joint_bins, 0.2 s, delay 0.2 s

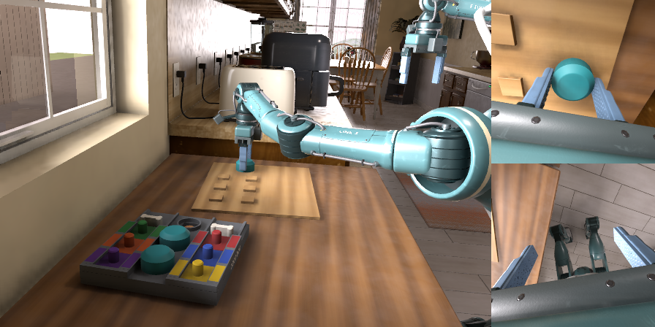R joints 146 12 -116 75 -36 98 -127, 414 -47 298, 0 0 -100, 0 -100 0, 110. L joints 84 37 -65 44 71 -101 60, 606 396 29, 1 -1 -100, 82 -57 1, 55. Torso joints 245. Base. Camera -530 900 416, 87 -39 -30, -39 -92 4

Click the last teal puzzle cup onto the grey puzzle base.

128 129 128 129 128 127 128 255 135 130 127 130 130 121 128 96 129 128 128 128
